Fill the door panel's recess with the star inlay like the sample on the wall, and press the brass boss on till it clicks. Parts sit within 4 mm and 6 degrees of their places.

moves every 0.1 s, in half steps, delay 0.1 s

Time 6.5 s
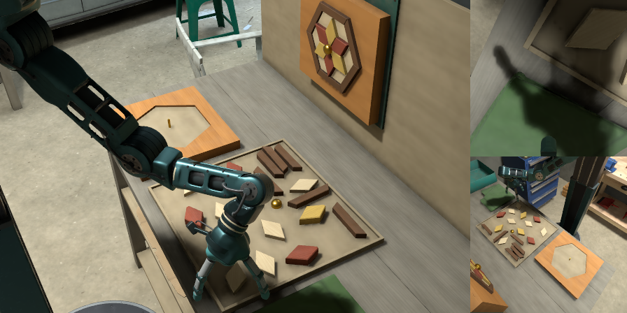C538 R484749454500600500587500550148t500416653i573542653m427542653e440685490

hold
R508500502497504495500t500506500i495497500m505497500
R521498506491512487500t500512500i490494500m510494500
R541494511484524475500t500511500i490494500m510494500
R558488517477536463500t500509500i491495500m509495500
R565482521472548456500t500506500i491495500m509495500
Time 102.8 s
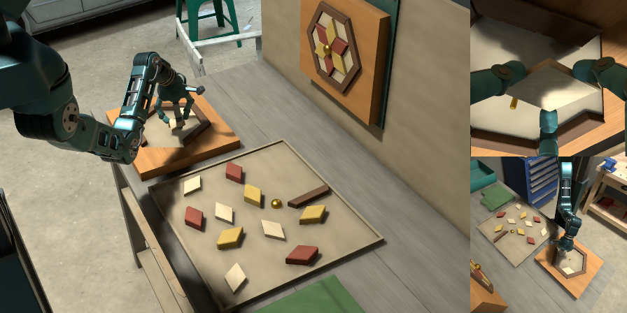C538 R434751620500600499432500427050t500468652i529517652m470517652e408721549

R401504565501474502500t500506498i490497497
R421514552501480502500i490497497
R452526533501488502500i490497497
R478534514i490497497
R497526502500498500500i490497497
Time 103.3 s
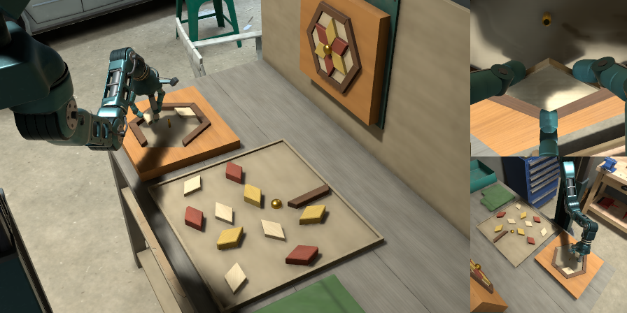C538 R416756631500600500444500417050t500468652i529517652m470517652e400717554

Ri490497497
Ri490497497
Ri490497497
R500500500i490497497
R500508500500502500500i490497497
R503516500i490497497
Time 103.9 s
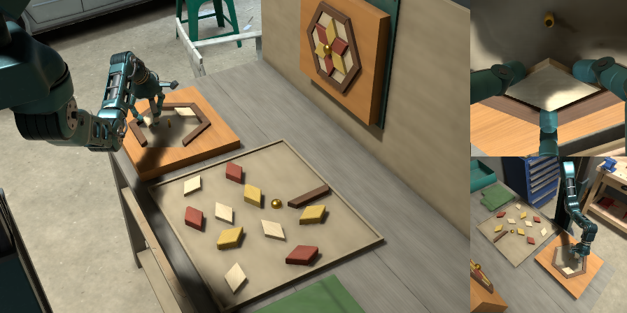C538 R416758631500600500444500417050t500468652i529517652m470517652e400718554

R503522500500502500500i490497497
R503522500i490498497
R500520500i490498497
R500514500i490498497
R500508500i490498497
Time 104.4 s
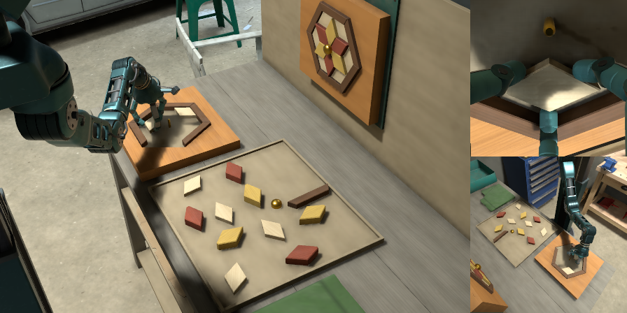C538 R417763631500600499443500418050t500468652i529517652m470517652e400718553

Ri490498497m513493495
Ri490498497
Ri489498497
Rt500504499i492498498m509495497
Rt500502499i497499499m503498499
Rt500499500i501500500m499500500
Rt500499500i501501500
Rt500498500i502501500m499501500
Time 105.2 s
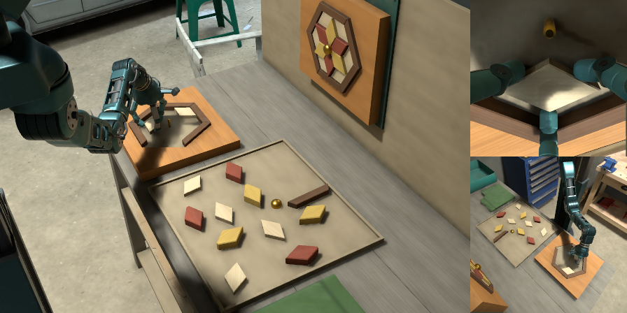C538 R417763631500600500443500418053t500467652i530517652m469518652e400719553

Rt500497500i502501500m498501500
Ri502501500
Rt500498500
R500500500500500503500
R499498498500498510500
R500494497503498520500
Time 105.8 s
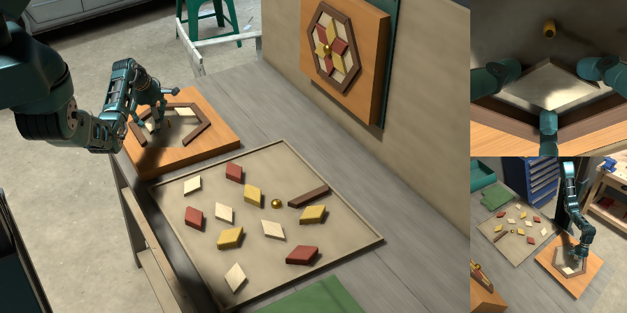C538 R417763631499600499443499418058t500463652i532519652m467519652e401718553

R503494498503498530500
R504494499502498534500t500499500
R500494500502500532500
R493494501503500526500i501500500
R480496500502500516500
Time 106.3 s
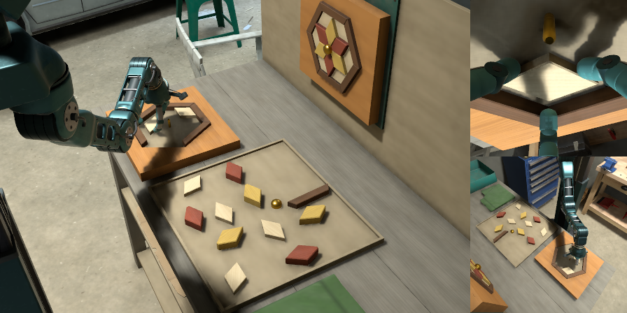C538 R416762631474596502446487417059t500462652i532519652m467519652e408717552

R471498502
R470500501
R476500501
R486500501
R493500501
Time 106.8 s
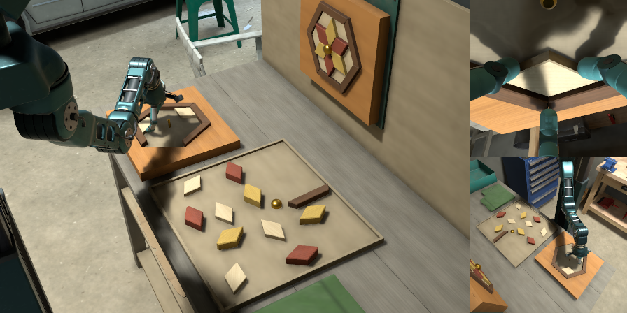C538 R410761632469595502447485416060t500462652i533519652m467519652e406718552

hold
R500500500
R504498499
R507496499t500500501i500500501
R507496499
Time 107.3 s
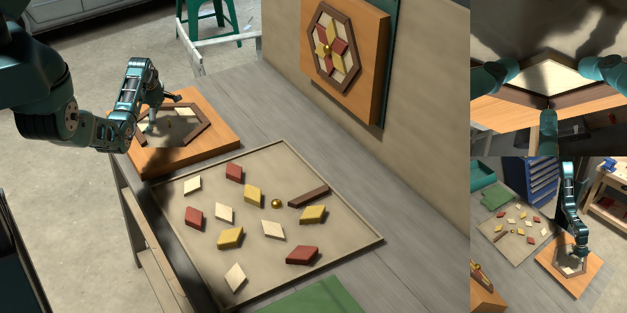C538 R410761632469595502447485417060t500462652i533519652m467519652e406718552

hold
hold
hold
R500480500t500504499i497498499m502499500
R502460499t500506499i495497499m504498500
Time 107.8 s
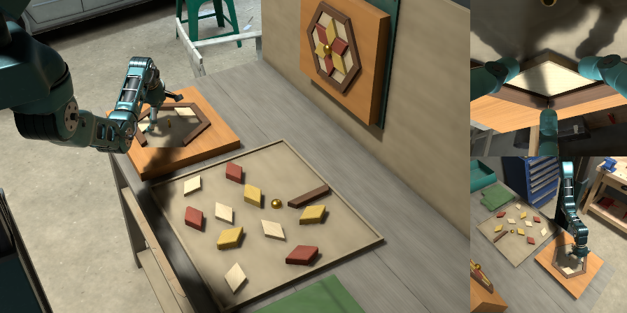C538 R411761631469595502447485417060t500462653i533519653m467519652e406718553

R514452492499504498500t500506500
R530458477499508498500t500504500i496498500m504498500
R559474456499512496500t500504500i496498500m504498500
R585490436499518496500m504498500
R603500424498522494500
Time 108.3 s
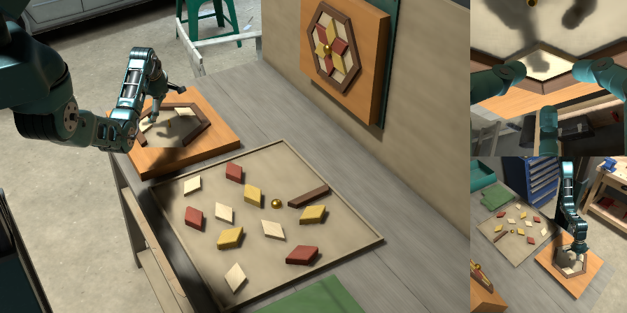C538 R419751625472596504441486420046t500470652i527516652m472516652e411720549

R610500419498524491500t500509497i489494496m511494496
R613500417498524491500t500502500i498499500m502499500
R611500418497524492500t500498501i501501501m499501501
R611500418497524492500
R612500420497524492500
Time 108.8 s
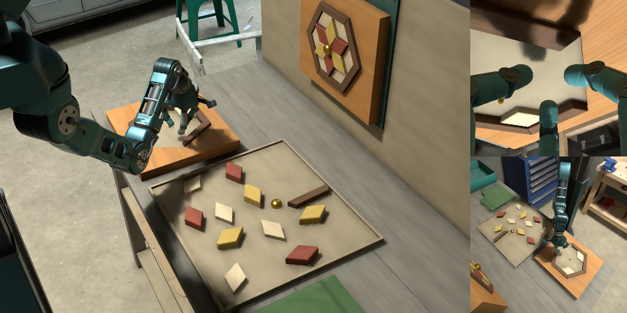C538 R447751605479597508425489435038t500473652i524514652m476514652e420727537

R611502418495524491500
R611500421494526492500
R611500421494526492500
R612500420495524494500
R611500418495524494500
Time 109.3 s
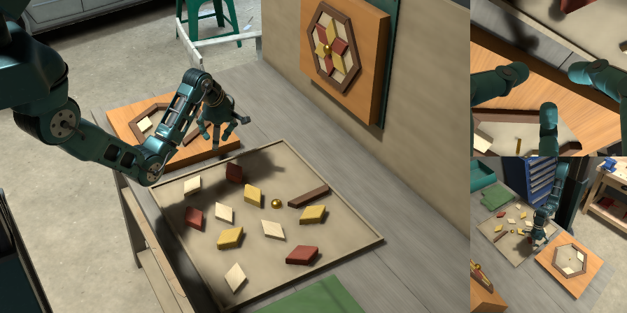C538 R476751584487599509412493454041t500471653i525514652m475514652e431727529

R611500418494524492500
R611500421494524492500
R612498420494524492500
R611498421495526494500
R612500420495526494500
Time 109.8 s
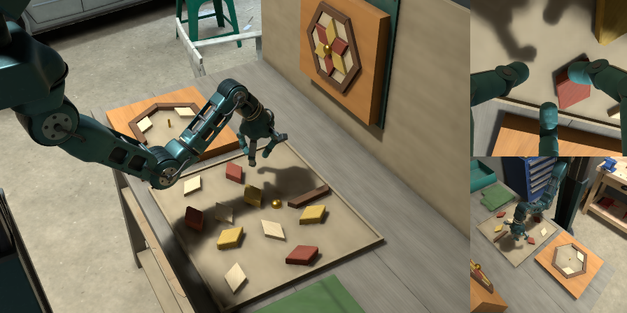C538 R506751563494600506404496474041t500471653i525514652m475514652e444722522

R612500420492524493500
R608500421492524493500
R597506429493522495500
R581514441496518495500
R553526464496512495500
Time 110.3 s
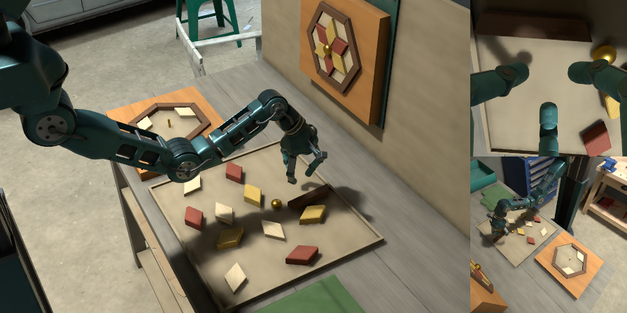C538 R533752543498600501400498495041t500471653i525514652m475514652e458710517

R523534484
R506526498
R500512500
hold
hold
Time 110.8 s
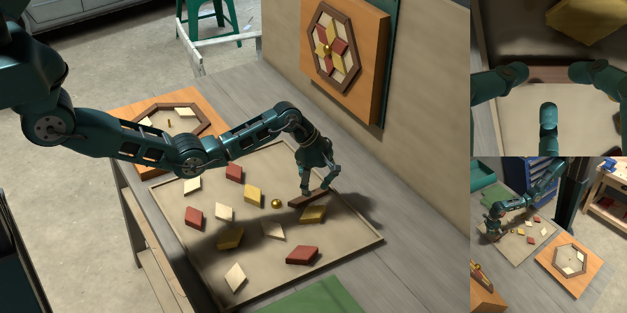C538 R538758539500600500400500499041t500471653i525514652m475514652e459709516

R498518501
R500536503
R498546501
R501538502
R500526500
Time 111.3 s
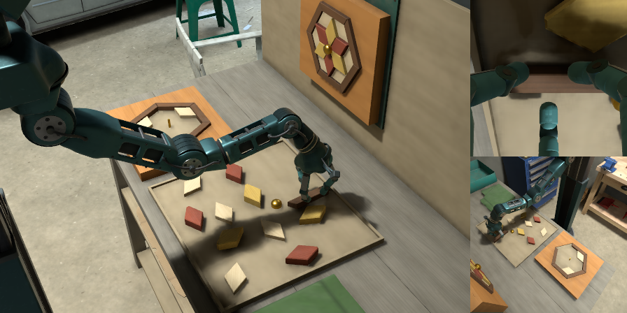C538 R538765540500600500400500499041t500471653i525514652m475514652e458710516

hold
hold
hold
Rt500503500i498499500m502499500
Rt500505500i496498500m504498500
Rt500505500
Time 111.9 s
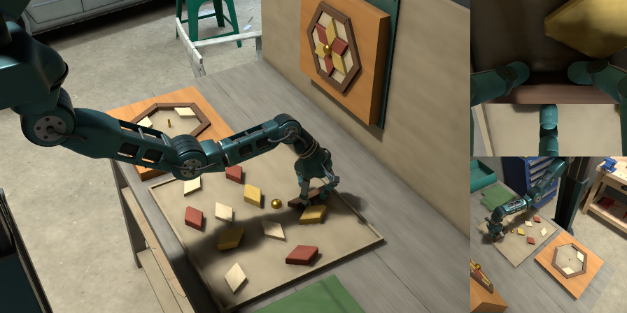C538 R538767540500600500400500499039t500473653i524514652m476514652e458710516

Rt500502499i498499499m502499499
Rt500504498i494497497m506496497
Rt500506497i492495496m509495496
R500496500i493496498
R500478500
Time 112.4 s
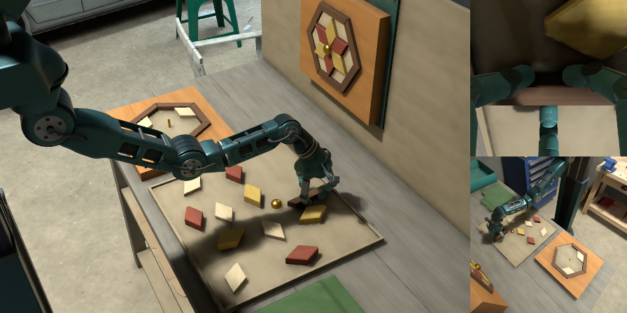C538 R538767540500600500400500499030t500478651i519511650m478513652e458710516

R500458503501502502500t500503499
R489440519510508503500
R476434541519514505500
R459442570531526511500
R444452594542536518500
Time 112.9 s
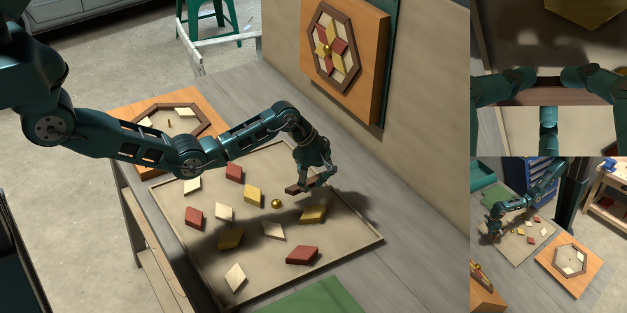C538 R535754545498600509400498506029t500478651i518510651m478513652e458710518

R434462607547542521500
R433466609550546525500
R430466608551548529500
R430462605550550532500
R431460600547552534500
